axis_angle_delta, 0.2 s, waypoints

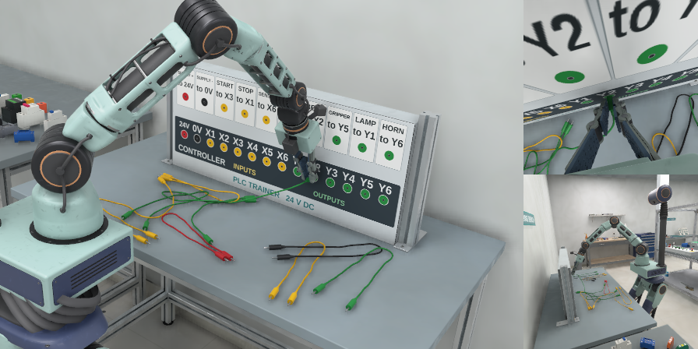R 646 -216 134, 48 -3 -88, -6 -100 0, 11. Base. Camera -715 -863 796, 79 46 -41, 52 -85 6

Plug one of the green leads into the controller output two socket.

rotation: 0.47 0.85 0.22 0.1; gripper: 0.0
